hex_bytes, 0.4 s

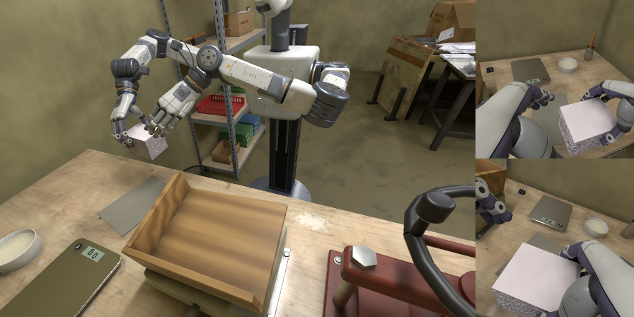R -352 354 610, 31 94 -15, -44 0 -90, 72, tips 14 4 124, 21 91 126, 4 92 125, -13 92 121, -28 88 109. L -250 289 588, -57 77 28, 44 0 90, 96, tips 15 12 123, 21 -106 124, 4 -106 125, -13 -107 122, -28 -104 102. Base. Camera 519, -5 61 79, 100 8 0

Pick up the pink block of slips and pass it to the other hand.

800800800800800800674800800800800800800800800800800800800800800800800800800800800800000800800800800800800800800800800800800800800800800812800
